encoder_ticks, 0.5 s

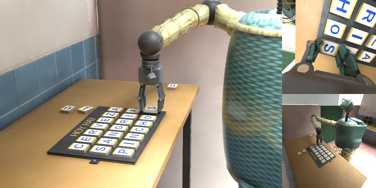R joints 103 29 83 129 99 82 -16, 493 35 40, 0 0 -100, 91 41 0, 54. Torso joints 544. Base. Camera -321 1038 508, 62 -72 -31, -76 -65 -3
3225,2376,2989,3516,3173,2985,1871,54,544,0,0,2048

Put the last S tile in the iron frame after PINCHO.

3215,2377,2976,3520,3151,2972,1880,48,544,0,0,2048
